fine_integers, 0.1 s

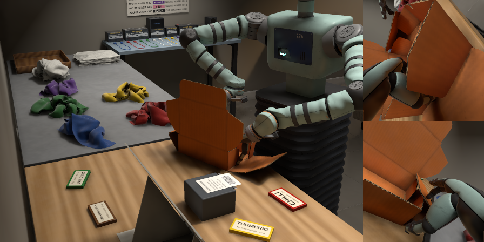R 418 -134 76, 45 12 -89, 89 -13 44, 80, tips 13 5 105, 21 112 90, 5 83 104. L 502 93 15, 35 2 -94, -18 98 -5, 0, tips 12 -22 104, 17 -32 101, 4 -32 101. Base. Camera 1447 1009 686, -57 -74 -37, -79 62 -2
41770,-13403,7616,21172,19119,6230,8031,1294,455,10459,2089,11225,9043,497,8269,10370,50196,9305,1511,-2649,27738,-259,0,1239,-2237,10403,1673,-3225,10145,420,-3195,10090,0,0,0

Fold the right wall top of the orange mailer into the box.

42153,-14966,7568,20800,20178,6426,8010,1259,464,10461,2114,11386,8870,494,8197,10378,50199,9333,884,-2644,27748,-347,0,1489,-4732,9512,1446,-2070,9376,606,-1887,8964,-12,1,0
